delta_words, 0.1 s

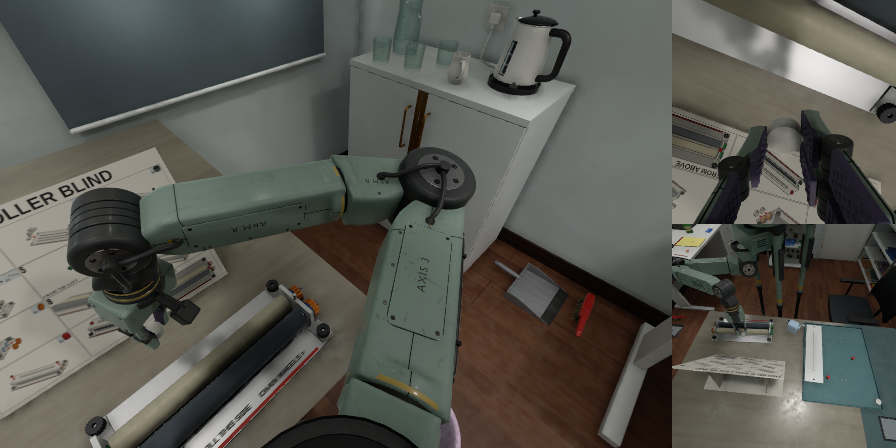R -289 470 247, -26 96 9, -33 0 -94, 25. Base. Head 2 45. Camera 1347, 0 70 71, 100 0 0

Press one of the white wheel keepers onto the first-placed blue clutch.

R right 0 tipaway 0 close 25 B500501501 E501500
